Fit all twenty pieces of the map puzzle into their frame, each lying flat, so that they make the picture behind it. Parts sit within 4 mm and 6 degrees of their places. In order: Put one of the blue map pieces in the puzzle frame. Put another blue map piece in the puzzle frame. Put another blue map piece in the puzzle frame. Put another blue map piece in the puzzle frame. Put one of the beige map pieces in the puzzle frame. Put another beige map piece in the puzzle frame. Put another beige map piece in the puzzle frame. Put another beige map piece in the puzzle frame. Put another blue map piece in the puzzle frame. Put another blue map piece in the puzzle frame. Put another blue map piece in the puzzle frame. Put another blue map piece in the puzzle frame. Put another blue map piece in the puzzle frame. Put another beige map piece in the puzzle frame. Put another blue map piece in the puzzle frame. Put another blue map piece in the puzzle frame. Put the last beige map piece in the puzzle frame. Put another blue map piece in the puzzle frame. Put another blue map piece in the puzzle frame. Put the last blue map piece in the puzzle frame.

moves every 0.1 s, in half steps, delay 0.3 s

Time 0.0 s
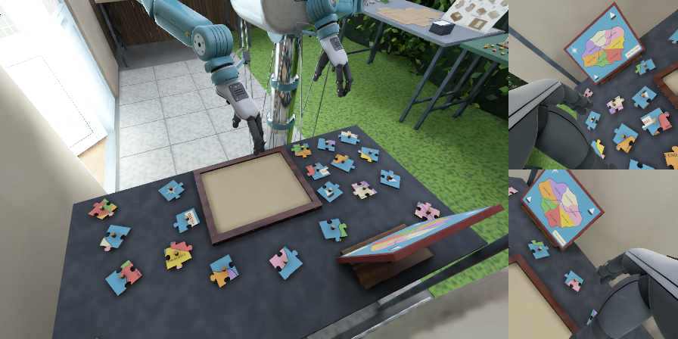C548 R499598362500600500555500416095t515488623i521606624m504606625e438535434 L564598424500600500445500584096t515512623i521394624m504394625e595556504

hold
Lm500502500
Li498500500m500519499
Li496500500m500544485
Li495500500m501555462
Lm502541456
Li498500500
Lm501504487
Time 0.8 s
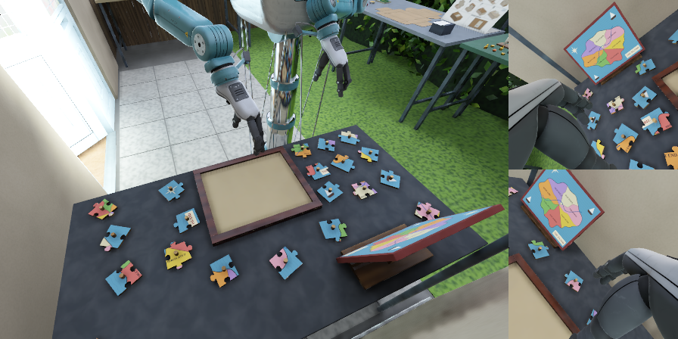C548 R499598362500600500555500416095t515488623i521606624m504606625e438535434 L564598424500600500445500584081t515512623i518394624m504438610e595556504

Lm501501493
Lm500500495
Rm500498500
Ri498500500m500481499
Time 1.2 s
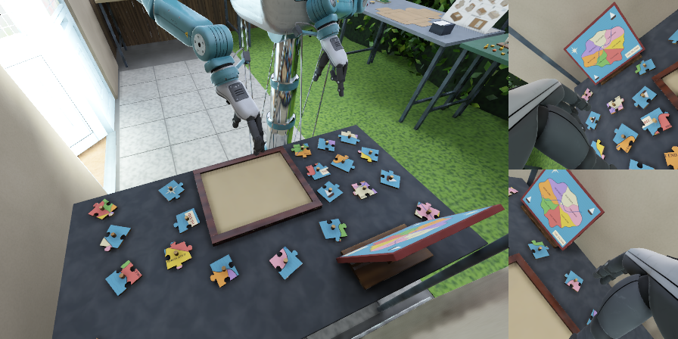C548 R499598362500600500555500416095t515488623i521606624m504606625e438535434 L564598424500600500445500584072t515512623i516395624m506456579e595556504

Ri496500500m500456485
Ri495500500m501445462
Rm502459456
Ri498500500
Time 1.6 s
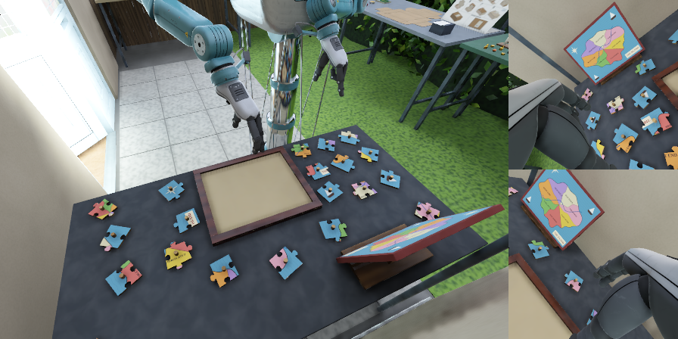C548 R499598362500600500555500416091t515488623i519605624m504584623e438535434 L564598424500600500445500584072t515512623i516395624m506456575e595556504

hold
Rm501498493
Ri499499500m500500495
R505500502500494500500t500506501i499494501 L510500497500506500500t500494501i499506501
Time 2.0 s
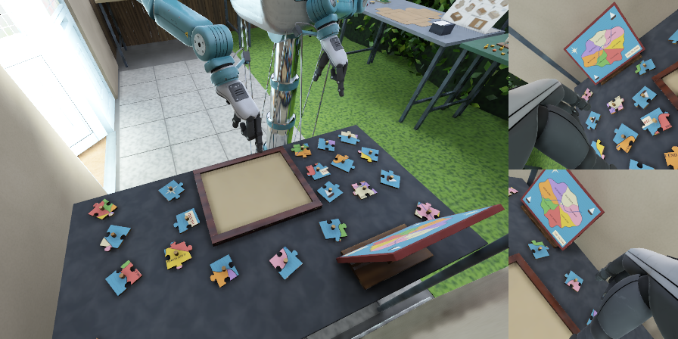C548 R499598362500600500555500416071t515488623i516604624m506544580e438535434 L564598424500600500445500584072t515512623i516395624m506456574e595556504

R515500503500484500500t500511501i500489501 L525500491500516500500t500489501i499511501
R532498505500466500500t500512501i500486501 L554502482500534500500t500488501i500512501
R551496506500448500500t500513500i500487500 L582502471500554500500t500487500i500512500
R563484507500434500500t500512500i500487500 L608494464500568500500t500488500i500513500
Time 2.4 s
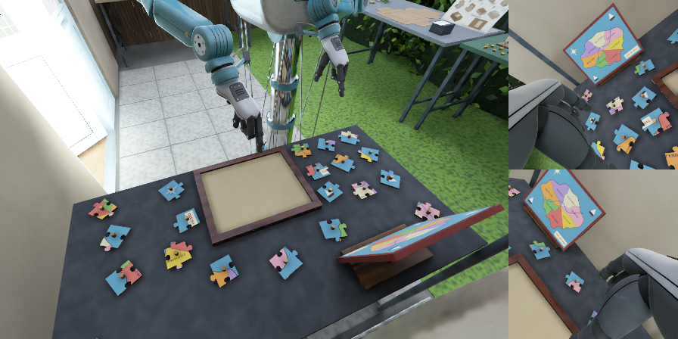C548 R500598362500600500559500419062t515494624i515599625m506544575e437534433 L567598423500600500450500586063t515507624i515401625m506456574e598556504

R567466509500428500500t500513500i500488500 L619482460501574502500t500487500i500513500e648438488
R568440511502426499500t500513500i500487500 L623464458501572502500t500487500i500513500e643418479
R568418513502426499500t500511500i500495500e530478438 L621450459501568502500t500488500i500510500e627408474
R568400513502426499500t500508500i500495500 L617438459501562502500i500505500e605404470
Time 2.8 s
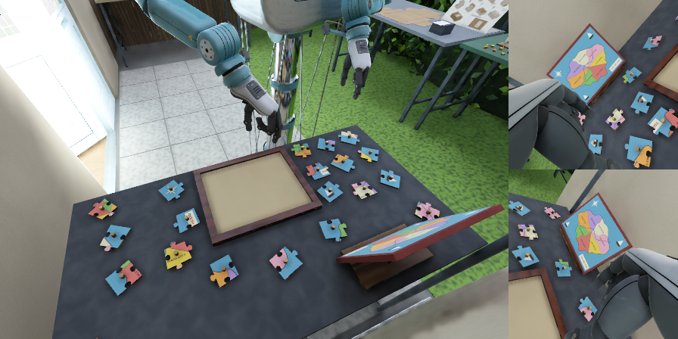C548 R510596363499600499584500446041t515507624i515584625m506544575e437528422 L583597417501600500485500599042t515493624i515415625m506456574e615552504

R568390513502426499500t500502500i500495500m500500499 L613430461498556501500t500498500i500503500
R569386510502426499500t501514497i502481496m500500497 L610422463498550501500t500498500i500502500
R568386511502428499500t500502500i500499500m501500500 L605420463501546502500i500505500
R562394510502434499500t501511498i501491498m500500499 L603418462501540502500t500489498i501513498m500500497
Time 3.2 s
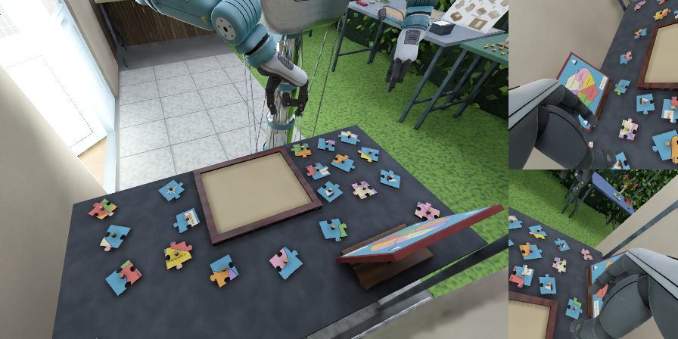C548 R526576366499600499600501502024t515519624i515574625m506543574e445522405 L611584407501600500537500593024t515480624i515426625m506456574e645530496

R552412508500444500500t500495501i499508502m500500502 L601416463501534502500t500497500i500503500m501500500
R538438507500458500500t499496501 L599418464500526500500t500501500i500496500m500500501
R525462505500472500500 L599420464500516500500i499493501
R513482502500486500500 L590428469500500500500
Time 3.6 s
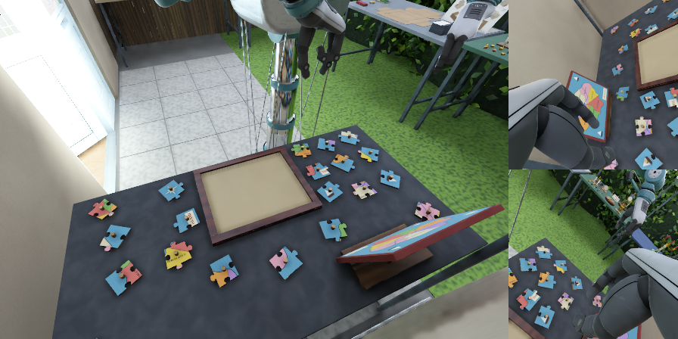C548 R539554368500600500588500548011t516528623i516565624m506543573e462520392 L633568399500600500562500579013t515474624i516435624m506456573e651516487

R505492502 L579440473500486500500
Rt500499500 L560460481499480498500
L539476488499480498500
L521488493499486498500
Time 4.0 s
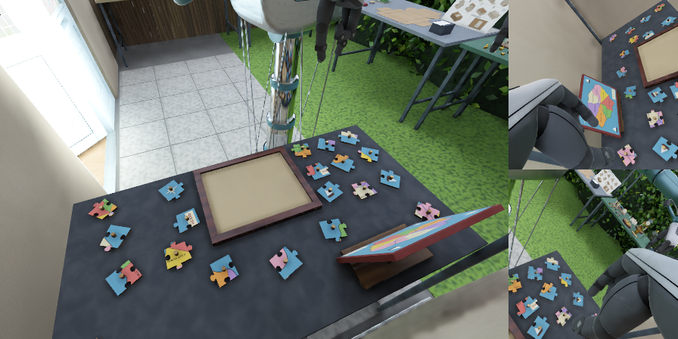C548 R542549368500600499581500559020t515522624i515572626m506543574e468519389 L650554393499600500565500576021t515478624i515428625m506456574e649507478

hold
L502500499502498499500
hold
L497502499500500500500
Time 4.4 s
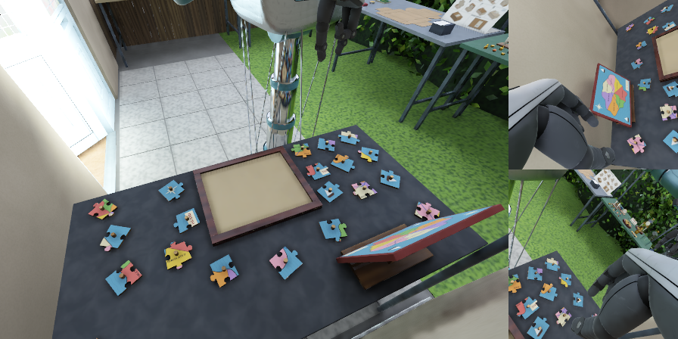C548 R542549368500600499581500559021t515521624i515572626m506543574e469519389 L657549390500600499556501583021t515478624i515428625m506456574e649502475

B500499499
B500493496
L500500500 B500482490
R495502496502498499500 B499469483
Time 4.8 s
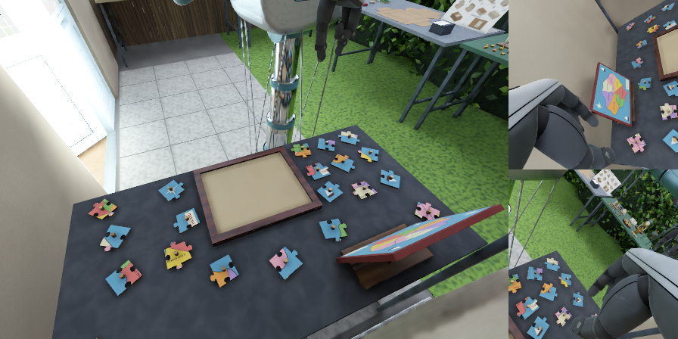C548 R542549368500600499581500559021t515521624i515572626m506543574e468519389 L657549390500600500556500583021t515478624i515428625m506456574e649502475

B499457476
R490502494 B498448471
B498442467
B497438465
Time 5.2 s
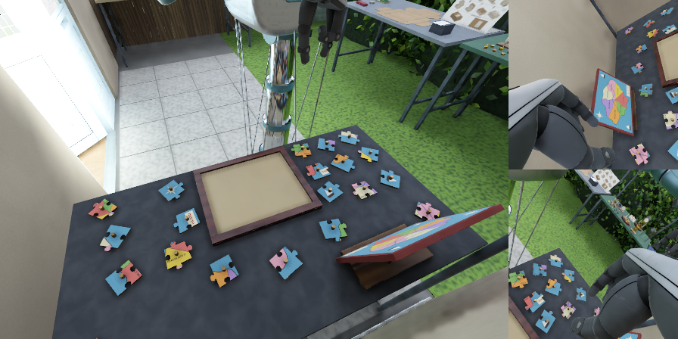C548 R527549362500600500583500556021t515521624i515572626m506543574e453519386 L642549378499600500559501580021t515478624i515428625m506456574e638502463

B497437464
R498500501 B497438465
B498442467
B498448470
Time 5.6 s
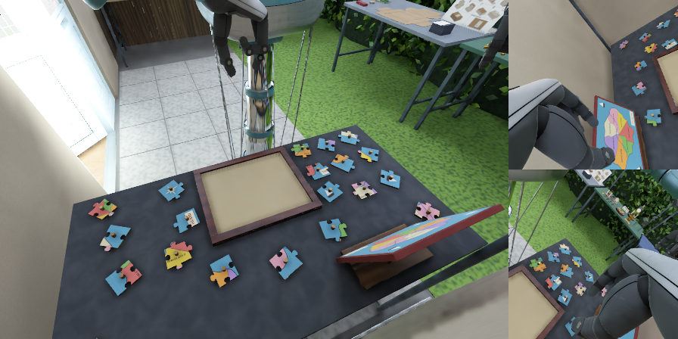C548 R489549350500600500588500547021t515521624i515572626m506543574e420519382 L606549354500600500568500574021t515478624i515428625m506456574e611502439

B499456475
L506500503 B499466481
B499478487
B500490494
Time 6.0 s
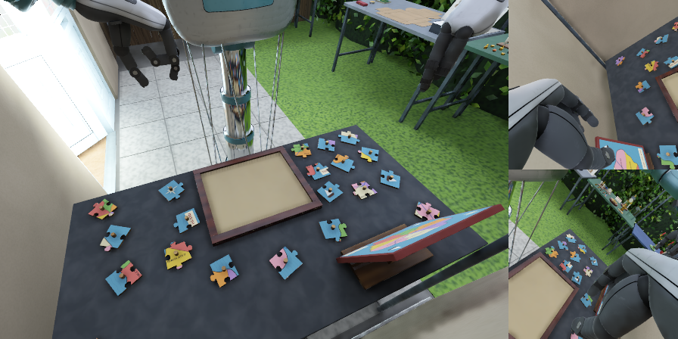C548 R459549344501600500592499539021t515521624i515572626m506543574e396519382 L575549338500600500574500568021t515478624i515428625m506456574e591502424

hold
hold
hold
hold
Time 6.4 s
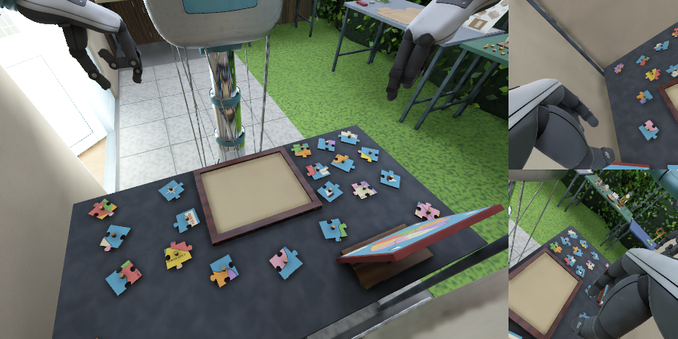C548 R447549342501600500593499536021t515521624i515572626m506543574e382519382 L563549333500600500576500565021t515478624i515428625m506456574e579502416

hold
hold
hold
hold
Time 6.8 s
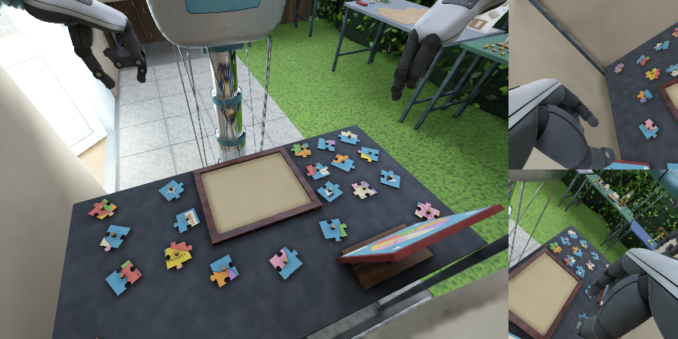C548 R448549342500600500593500536021t515521624i515572626m506543574e383519382 L564549333500600500576500565021t515478624i515428625m506456574e580502417

hold
hold
hold
R500504500 L500506500
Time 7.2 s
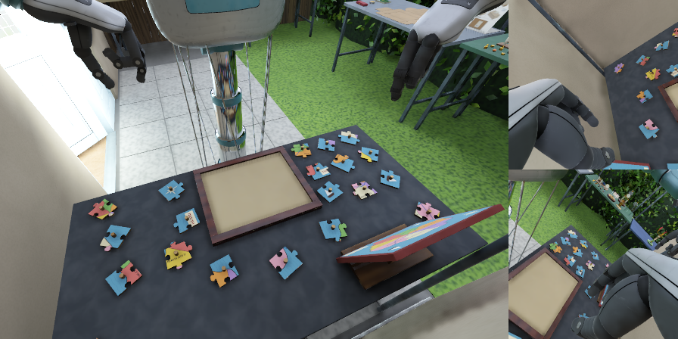C548 R448549342500600500593500536021t515521624i515572626m506543574e383519382 L564549333500600500576500565021t515478624i515428625m506456574e579502417

R502512499e500514500 L500512500e497518499
R500520500e502524499 L500520500e496530500
R500526500e502530499 L500526500e496536500
R500530500e502534499 L500528500e497538499
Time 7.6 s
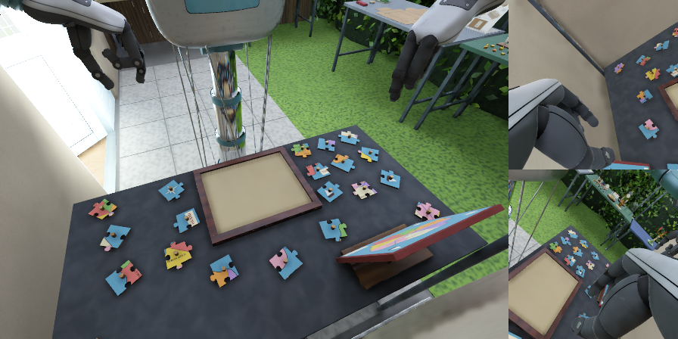C548 R448550342500600500593500536021t515521624i515572626m506543574e382520382 L564550333500600500576500565021t515478624i515428625m506456574e579504417

R500538500e502540499 L500538500e497544499
R500542500e500544500 L500544500e496550497
R500548500e501548502 L500550500e495552498
R500552500e501548502 L500552500e495552498
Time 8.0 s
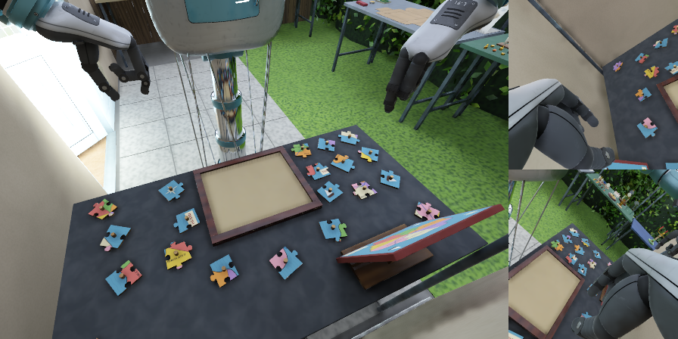C548 R448557342500600500593500536021t515521624i515572626m506543574e383527382 L564557333500600500576500565021t515478624i515428625m506456574e578512417

R500550500e501546502 L500548500e497548499
R500544500e500542500 L500544500e499546498
R500540500e499542498 L500540500e499544498
R500540500e499542498 L500540500e500546500
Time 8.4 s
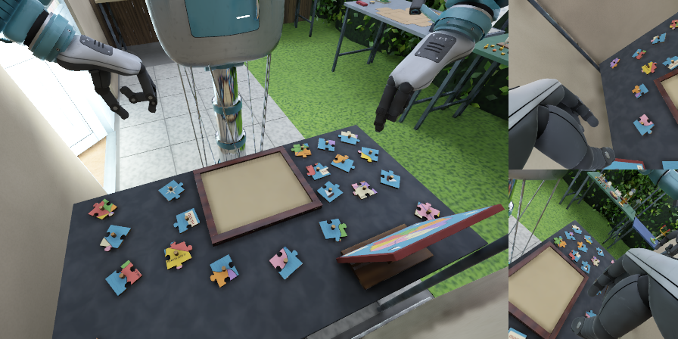C548 R448566342500600500593500536021t515521624i515572626m506543574e383534383 L564566333500600500576500565021t515478624i515428625m506456574e578520416

R500540500e499542498 L500538500e502546499
R500540500e499544498 L500542500e502546499
R500542500e499544498 L502544499e502548499
R500546500e499546498 L502546499e500550500
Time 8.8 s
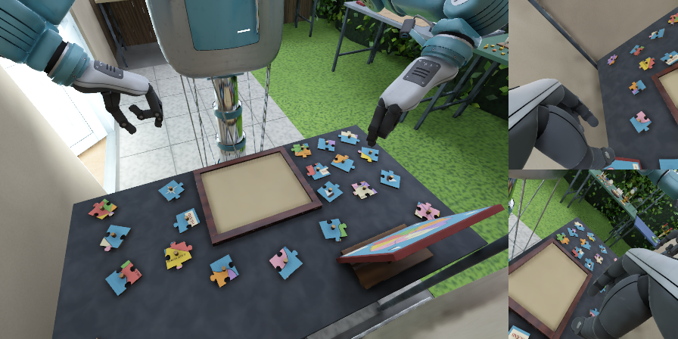C548 R448576342500600500593500536021t515521624i515572626m506543574e383546382 L564576333500600500576500565021t515478624i515428625m506456574e578532416

R500544500e501546497 L500544500e502548499
R500544500e502546499 L498544501e502548499
R500540500e501542497 L500540500e502546499
R500542500e499542498 L500542500e502546499
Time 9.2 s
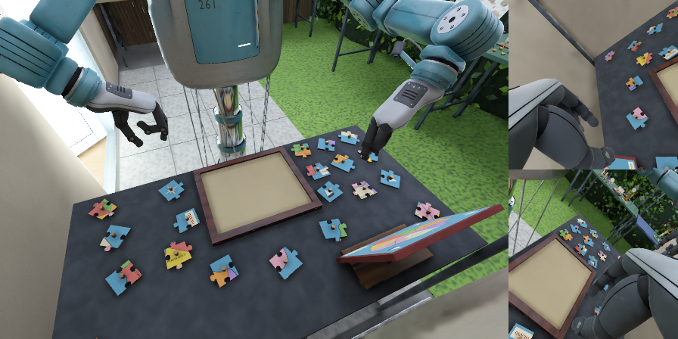C548 R448585342500600500593500536021t515521624i515572626m506543574e383555382 L564585333500600500576500565021t515478624i515428625m506456574e578543416

R500540500e498540496 L500540500e502546499
R500540500e498540496 L500540500e504546498
R500542500e499542498 L500544500e504548498
R500540500e501542497 L500542500e504546498
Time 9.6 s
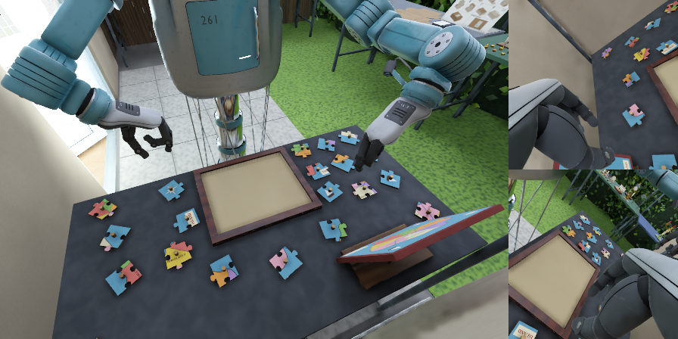C548 R448593342500600500593500536021t515521624i515572626m506543574e383562382 L564593333500600500576500565021t515478624i515428625m506456574e578550416

R500540500e501542497 L500540500e504546498
R500540500e498542496 L500538500e504546498
R500542500e498542496 L500542500e504548498
R500540500e498542496 L500540500e504546498
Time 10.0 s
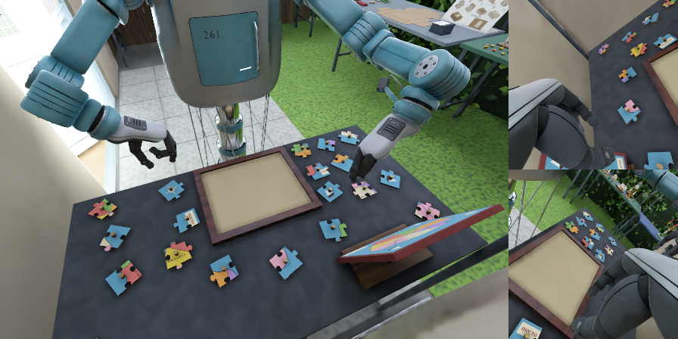C548 R448602342500600500593500536021t515521624i515572626m506543574e382573382 L564603333500600500576500565021t515478624i515428625m506456574e579562416

R500540500e498542496 L500540500e504546498
R500542500e498542496 L500540500e505546497
R500540500e497542495 L500542500e505548497
R500542500e498544496 L500544500e505550497
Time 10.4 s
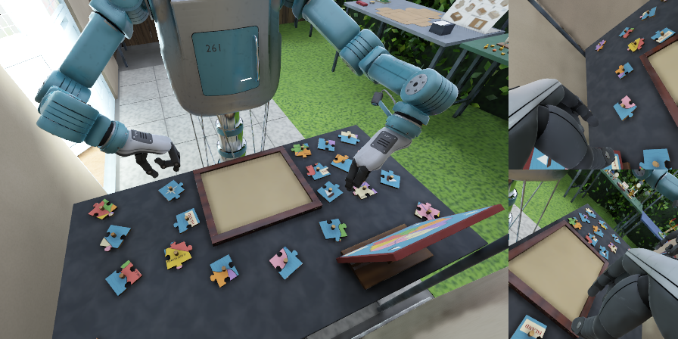C548 R448610342500600500593500536021t515521624i515572626m506543574e382579381 L564610333500600500576500565021t515478624i515428625m506456574e580570416

R500540500e498542496 L500542500e506548499
R500542500e498542496 L500542500e506548499
R500540500e497542495 L500538500e505548497
R500542500e497542495 L500540500e505550497
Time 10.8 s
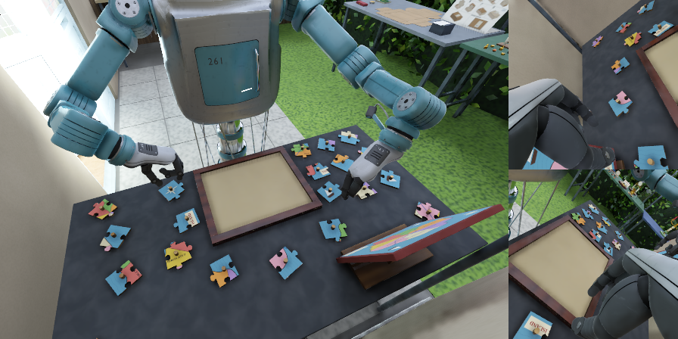C548 R448618342500600500593500536021t515521624i515572626m506543574e381588381 L564619333500600500576500565021t515478624i515428625m506456574e581580416

R500544500e497542495 L500542500e505550497
R500542500e497542495 L500544500e506550499
R500542500e497544495 L500542500e508550498
R500540500e497544495 L500542500e507550496
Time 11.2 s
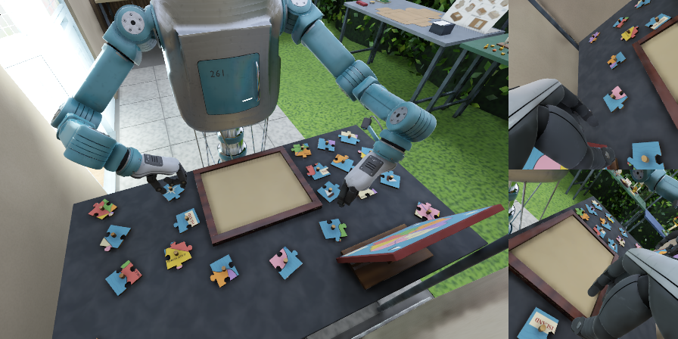C548 R448628342500600500593500536021t515521624i515572626m506543574e381599380 L564628333500600500576500565021t515478624i515428625m506456574e582593415

R500542500e497544495 L500542500e505550497
R500542500e497542495 L500540500e505550497
R500540500e497542495 L501540502e508550498
R500538500e494540494 L500540500e508550498
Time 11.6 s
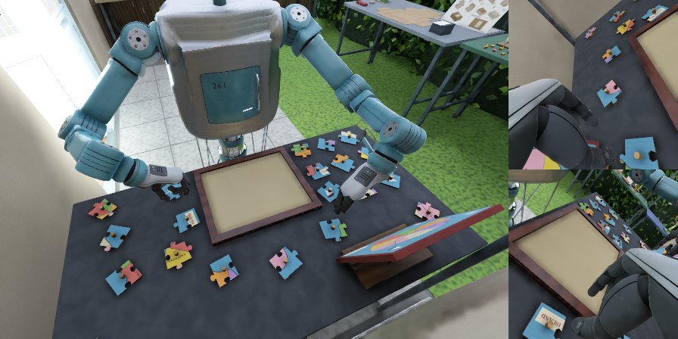C548 R448636342500600500593500536021t515521624i515572626m506543574e380606379 L564636333500600500576500565021t515478624i515428625m506456574e583601415

R500536500e494540494 L500536500e509548495
R500530500e495538491 L500530500e509546495
R500522500e496530493 L500522500e507538496
R500516500e497518495 L500516500e504524498
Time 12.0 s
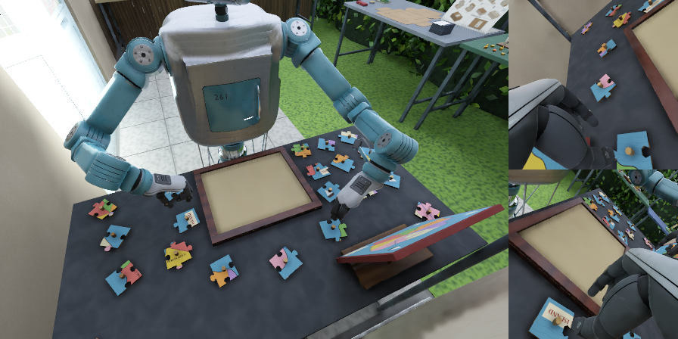C548 R448644342500600500593500536021t515521624i515572626m506543574e379615378 L564645333500600500576500565021t515478624i515428625m506456574e585611415

R498510501e497508499 Le502512499
hold
R500502500
L500502500
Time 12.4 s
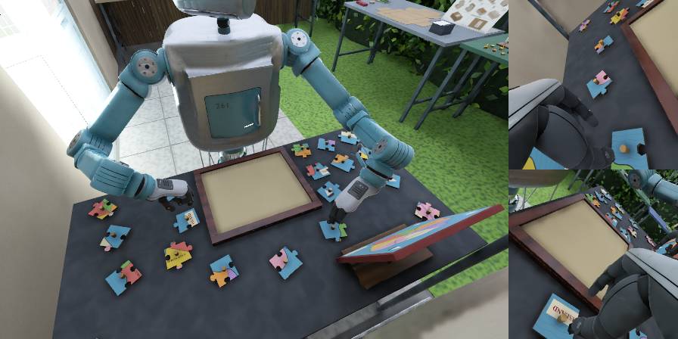C548 R448648342500600500593500536021t515521624i515572626m506543574e378621377 L564649333500600500576500565021t515478624i515428625m506456574e586619414

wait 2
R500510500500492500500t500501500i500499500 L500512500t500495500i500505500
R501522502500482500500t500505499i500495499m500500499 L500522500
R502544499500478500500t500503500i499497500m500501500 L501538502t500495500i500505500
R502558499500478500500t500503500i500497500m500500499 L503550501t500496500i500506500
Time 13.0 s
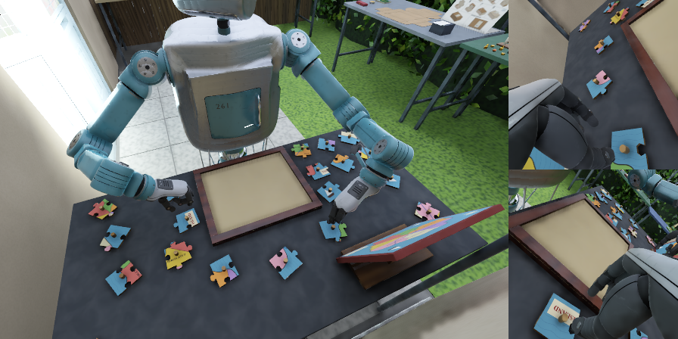C548 R448649342500600500593500538021t515521624i515572626m506543574e378622377 L564649333500600500576500565020t515478624i515429626m506456574e586620414

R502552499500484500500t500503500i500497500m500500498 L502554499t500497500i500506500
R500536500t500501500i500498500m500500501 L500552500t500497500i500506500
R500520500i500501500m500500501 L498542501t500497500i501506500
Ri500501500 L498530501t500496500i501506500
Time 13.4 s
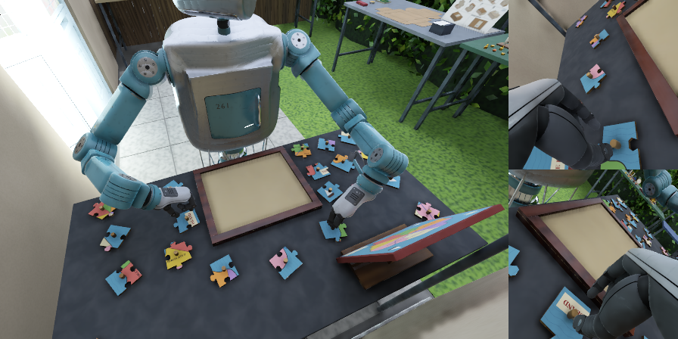C548 R448659342501600500586499551015t515525624i515568625m506544573e382625376 L564658333500600500576500565011t515472624i515436626m506456574e585623416

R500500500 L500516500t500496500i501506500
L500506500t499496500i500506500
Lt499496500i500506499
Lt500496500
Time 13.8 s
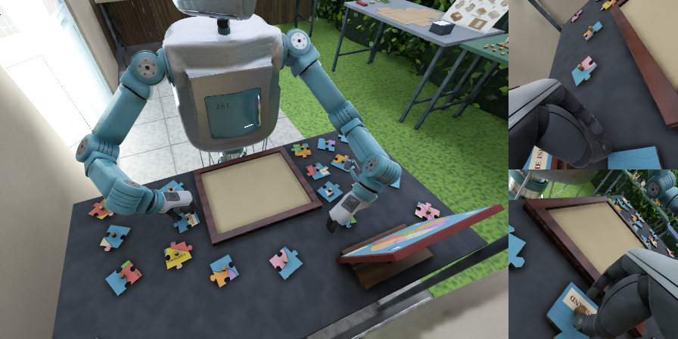C548 R448661342500600500586500551014t515526624i515568625m506544574e382626377 L564665333500600500576500565004t516469624i516442626m506456574e584625416

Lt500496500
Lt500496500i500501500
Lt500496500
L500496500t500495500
